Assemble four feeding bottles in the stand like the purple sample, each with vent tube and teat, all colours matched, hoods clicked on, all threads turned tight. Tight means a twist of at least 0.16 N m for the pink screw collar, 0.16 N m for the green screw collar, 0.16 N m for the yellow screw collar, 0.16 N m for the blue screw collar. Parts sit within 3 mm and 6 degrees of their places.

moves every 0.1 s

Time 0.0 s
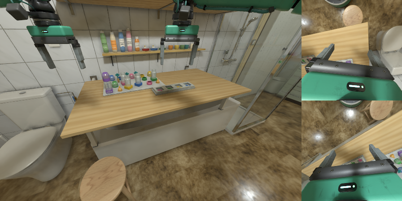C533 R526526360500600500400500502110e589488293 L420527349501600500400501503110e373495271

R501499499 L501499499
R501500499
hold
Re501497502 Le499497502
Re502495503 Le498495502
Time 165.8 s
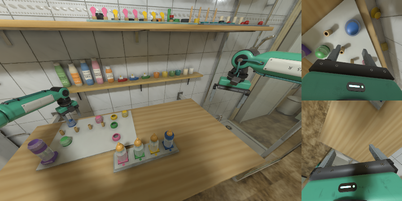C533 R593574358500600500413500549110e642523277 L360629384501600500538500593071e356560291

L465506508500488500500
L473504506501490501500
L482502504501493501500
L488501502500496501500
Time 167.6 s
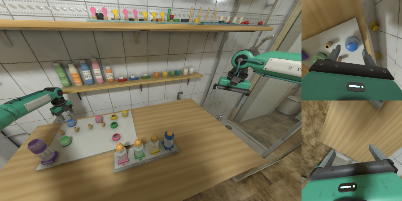C533 R593574358500600500413500549110e642523277 L348631388500600500524500597071e359563296

L501510499
L501521499
L500525500
L500522500e507509508
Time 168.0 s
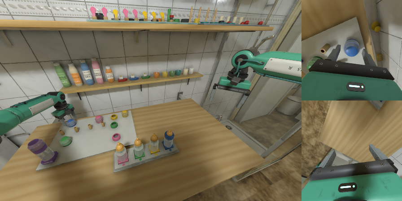C533 R593574358500600500413500549110e642523277 L348639388501600500524500597071e360566297

L501516500e506507507
L501508499e505504506
L501503499
hold
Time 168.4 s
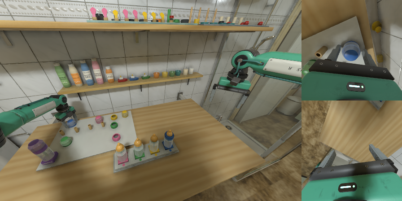C533 R593575358500600500413500549110e642523277 L348645389501600500524500597071e361568298

hold
L500498499500500500471
hold
hold
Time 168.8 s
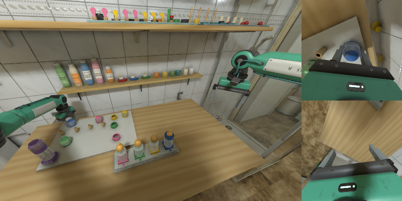C533 R593575358500600500413500549110e642523277 L348645389501600500524500597052e362568298

hold
L501497498500499500500
L502490498500498500500
L504481498501496500500
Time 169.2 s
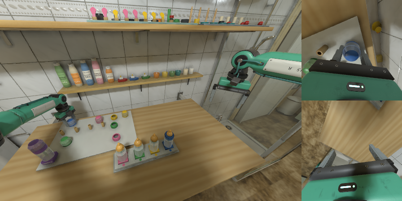C534 R593575358500600500413500549110e642523277 L349642388501600500522500598052e361567297

L514474496501491500500
L525472493500487500500
L536474490499485500500
Re498500502 L544479487499483500500e495488493
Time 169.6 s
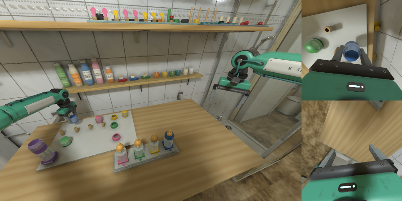C533 R593574358500600500413500549110e642523278 L358632386500600500505500600052e357562293

L549483486500481500500e496489494
L550485486500481499500e498491496
L550486486500482499500
L551486487500482499500
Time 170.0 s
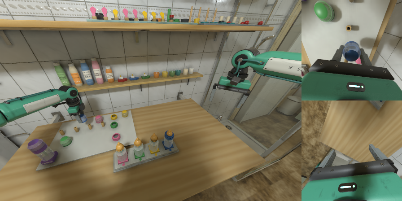C533 R593574358500600500413500549110e642522277 L383624379500600501473499596052e355557290

L551487487499481499500
L552487487499481500500
L551487486500482500500e508492510
L551486486500482499500e510489512
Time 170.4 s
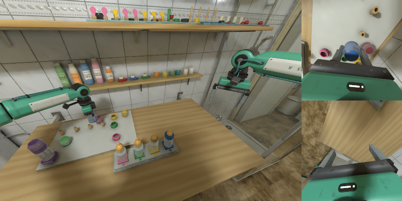C533 R593574358500600500413500549110e642522277 L405619373500600500447500585052e357555292

L550486486499481499500
L551486486500481500500
L550487487500482500500
L550487486500481500500
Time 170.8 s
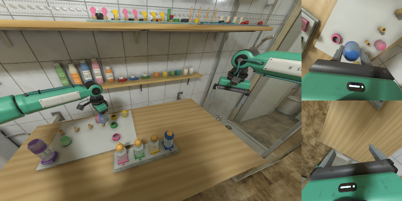C533 R593574358500600500413500549110e642522277 L428613368500600500425500566052e362551299

L550486486500481499500e521488520
L550486486500482499500
L550486486500482500500
L550487486500481500500
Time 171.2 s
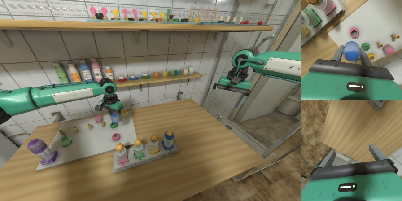C533 R593574358500600500413500549110e642522277 L447608362500600500411500545052e372546307

L550487487500481499500e530490522
L550487487500482499500e532487521
L550486486500482500500e534487520
L549486486500481500500e536488519
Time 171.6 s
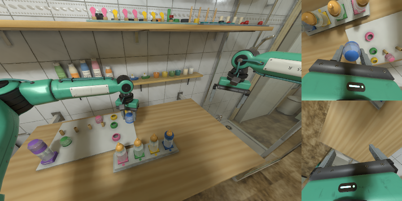C533 R593574358500600500413500549110e642522277 L473602356500600499401500514052e386541317

L549487486500481499500e537489517
L549486486501482499500e540488516
L549486486500482500500e541487514
L549487486500481500500
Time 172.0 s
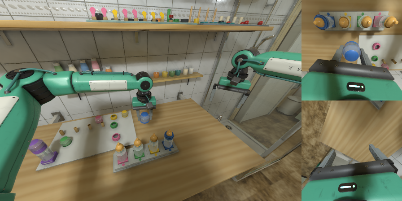C533 R593574358500600500413500549110e641522277 L495596350500600499401499485052e403535324

L550488485500481499500
L549489486501482499500
L548498486501482499500e546494507
L545509487500482499500e545498506
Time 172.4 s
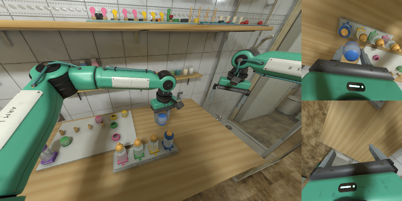C533 R593574358500600500413500549110e641522277 L517594344500600499409500458052e423530328

L535521490500483499500
L522530493500485500500
L510531496500489499500
L503525498501494499500
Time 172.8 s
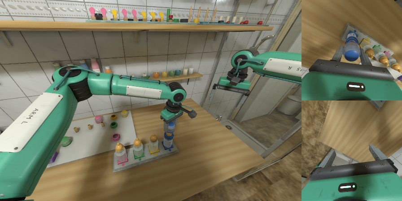C534 R593575358500600500413500549110e641522277 L526607342500600499420499440052e434535330

L500516498501497500500
L500508498
L500504498
L499501499
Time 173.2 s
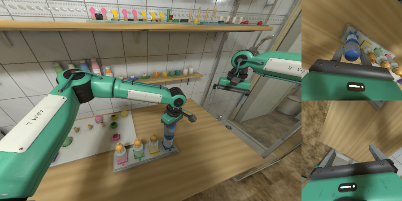C533 R593574358500600500413500549110e641522277 L527611341500600500421500439052e435537331

hold
hold
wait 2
L498499499
L497499499
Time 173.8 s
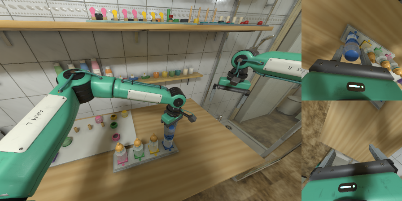C533 R593574358500600500413500549110e641522277 L526611342500600500421500439052e435537331

hold
hold
hold
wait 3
L499503498
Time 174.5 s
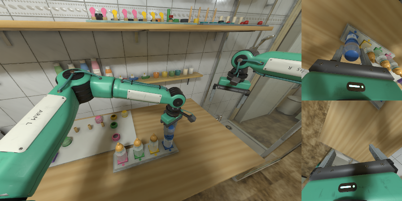C533 R593574358500600500413500549110e641522277 L526611342500600500421500439052e435537330

L500507498
L500509498e503504501
L499508499e504504501
L499507499e502505501
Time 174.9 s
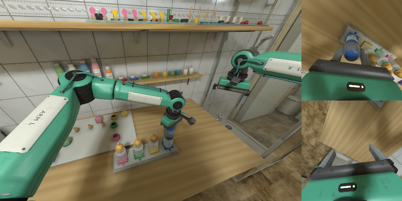C533 R593574358500600500413500549110e641522277 L526615341500600499421500439052e436539331

L499508499e502506501
L499510499e503508502
L498515499e501509502
L499515499
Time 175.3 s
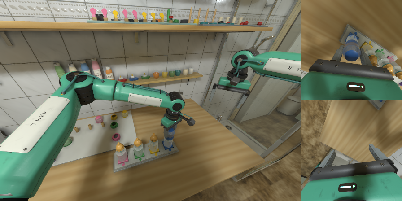C533 R593574358500600500413500549110e641522278 L527616342501600500421501439052e436540332

hold
L499510499
L498504499
L498498499
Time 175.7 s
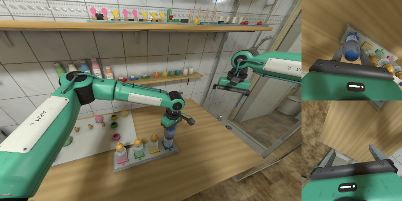C533 R593574358500600500413500549110e641522278 L527615342501600500421500439052e436539332

L498493499
L499493498
L498495498
hold
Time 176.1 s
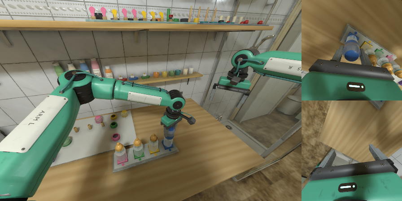C533 R593574358500600500413500549110e641522277 L526614341500600500421500439052e435538331

hold
hold
L499503499
L499506499500500500516
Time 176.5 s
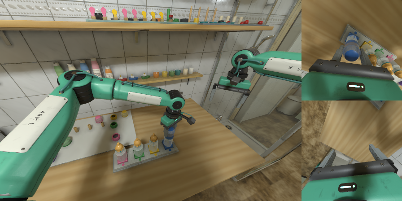C533 R593574358500600500413500549110e641522277 L526614341501600499421500439052e435539331

L498504499
hold
hold
L500498498
